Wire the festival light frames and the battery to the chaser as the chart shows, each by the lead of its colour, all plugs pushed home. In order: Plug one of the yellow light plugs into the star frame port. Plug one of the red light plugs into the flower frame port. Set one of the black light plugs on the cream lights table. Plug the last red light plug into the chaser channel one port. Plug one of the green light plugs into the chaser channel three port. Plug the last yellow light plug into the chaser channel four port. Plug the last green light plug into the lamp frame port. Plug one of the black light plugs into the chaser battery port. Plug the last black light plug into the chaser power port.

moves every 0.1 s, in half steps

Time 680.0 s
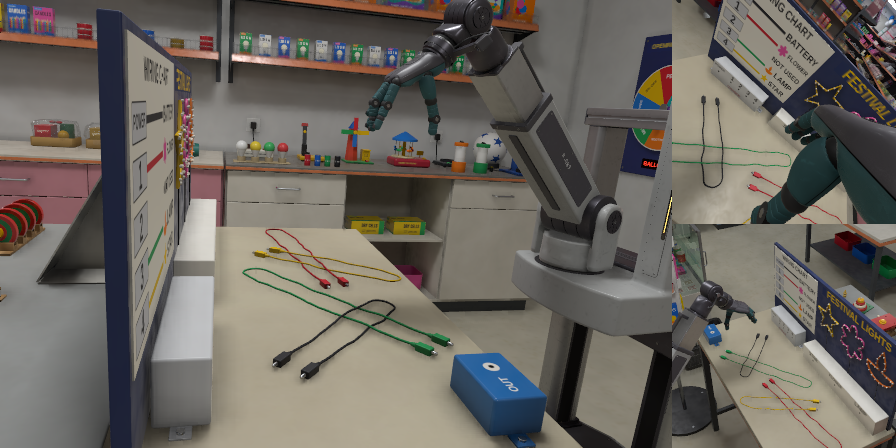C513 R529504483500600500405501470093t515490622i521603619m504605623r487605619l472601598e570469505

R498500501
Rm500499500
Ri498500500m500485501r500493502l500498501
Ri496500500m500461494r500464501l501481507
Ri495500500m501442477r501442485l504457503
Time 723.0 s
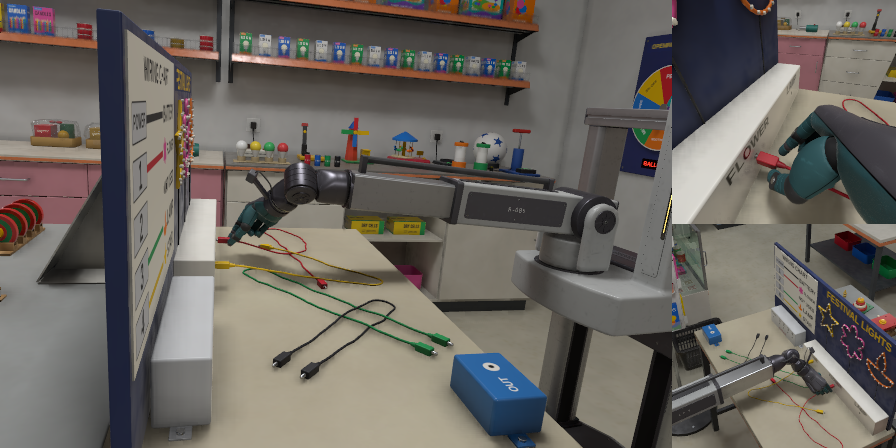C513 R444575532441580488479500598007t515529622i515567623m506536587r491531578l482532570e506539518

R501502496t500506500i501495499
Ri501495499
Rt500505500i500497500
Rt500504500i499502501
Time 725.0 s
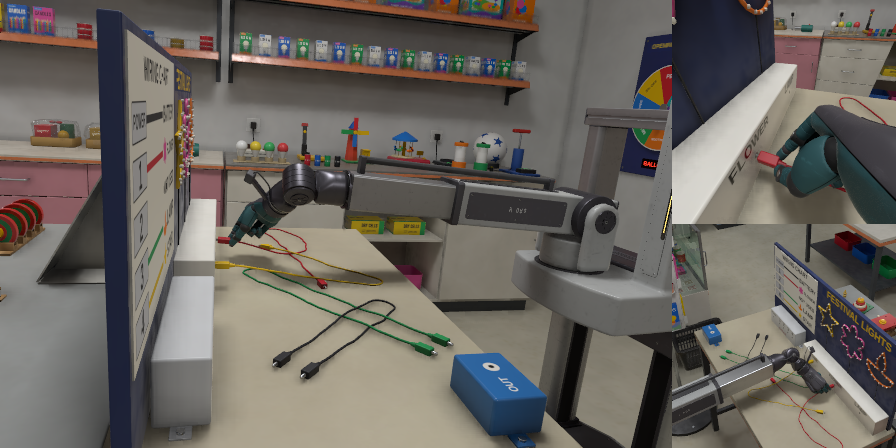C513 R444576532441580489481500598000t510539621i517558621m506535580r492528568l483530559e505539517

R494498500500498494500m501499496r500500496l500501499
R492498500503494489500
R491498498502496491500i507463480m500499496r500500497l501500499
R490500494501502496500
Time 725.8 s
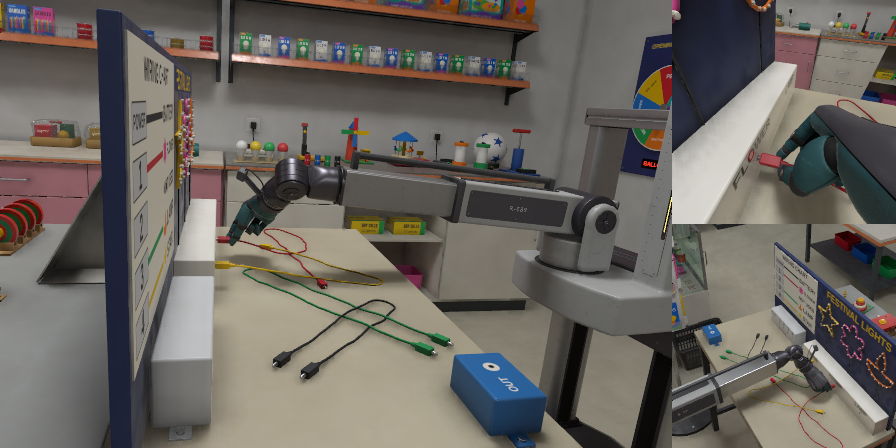C513 R443575532446584491484500599000t506541621i517558622m507534574r492528564l483531556e501537516

R485504490
Rt515538477m500499498
R495504495500494500500
R499502498500492500500m501499498
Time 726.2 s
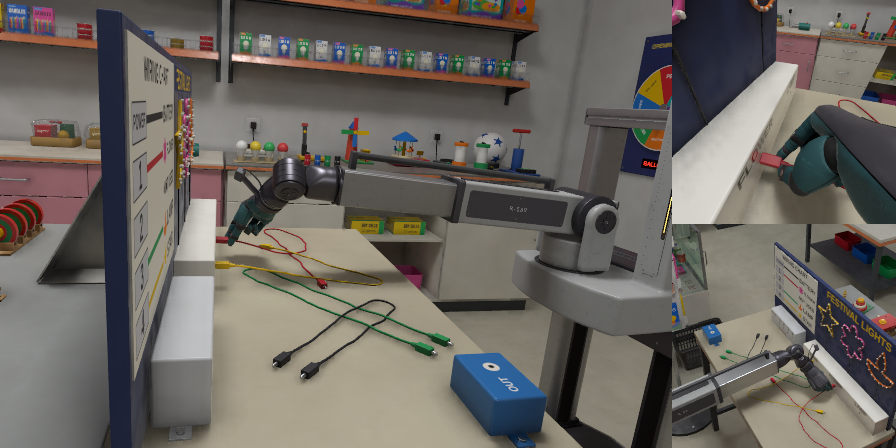C513 R442575532446584491484500599000t506541621i516558622m506534572r492528564l483531556e500537515

R502502499500490500500
R502500499500492500500
R502500499500494500500
hold
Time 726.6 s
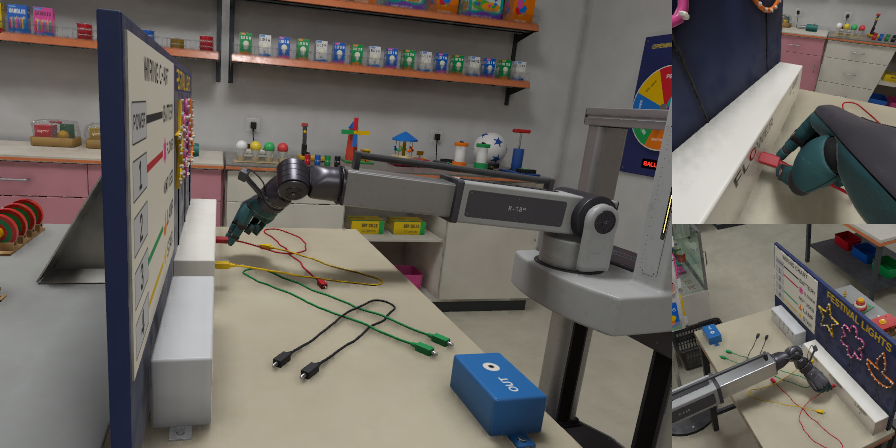C513 R442575532446584489478499598000t508540621i517558622m507533571r492528564l483531556e502537517

hold
R499502496t512535479i507466482m500499500r499501500l500500502
R495502497t509517492i503482494m499500506r499501505
Rt507493500i499504501m499502512r499503508l500500508
Rt507484501i498512501m499503513r500502510l500501509
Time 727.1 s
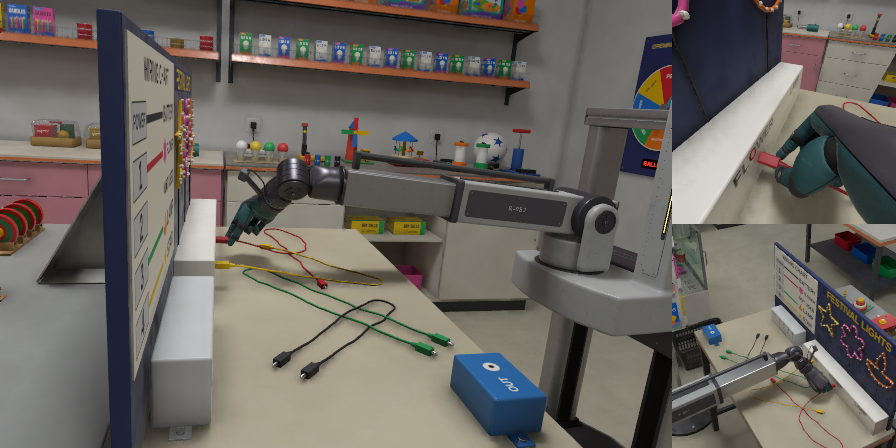C513 R442575532446584488478499598000t509536621i517559622m507534578r491530571l483530561e502537517

Rt508485500i498514501r500501506
Rt506487500i498511501m500502506r500501503
Rt501496500i499503501m500501502r500501503l499500502
R502496499t499501500m500500502l499500502
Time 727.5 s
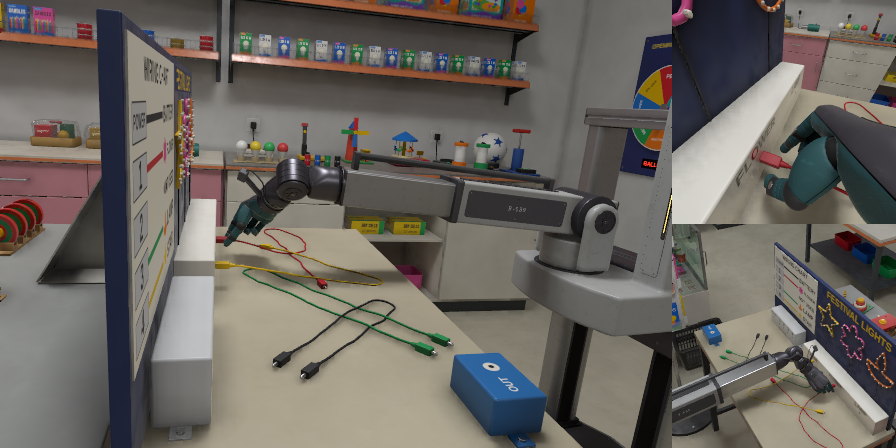C513 R442575531446584488478499597017t516522622i515572623m506536586r492531576l483531566e502537517

R511482503m500500501r500500502l500501505
R526464505l500501504
R548452501500498500500
R565452486500494500500
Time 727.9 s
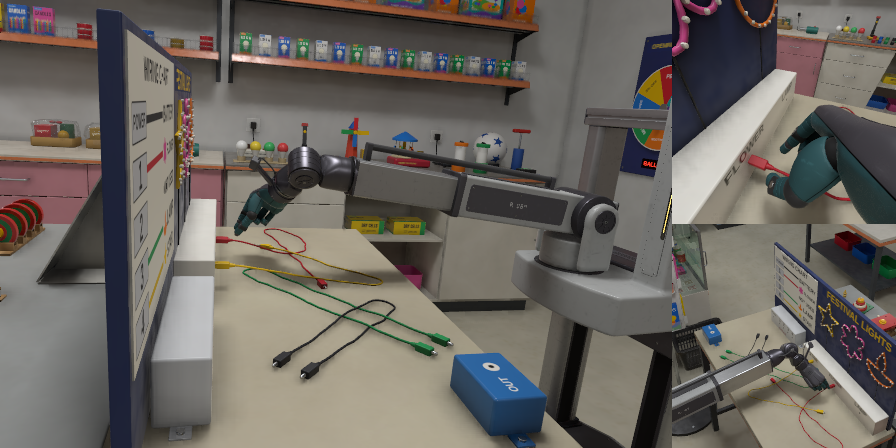C513 R449567531446583487477499597014t515525622i515571623m506536587r492532578l482532570e507531518

R562470447500484500500
R549490407498476501500
R541502387498474501500
R540504383498472501500
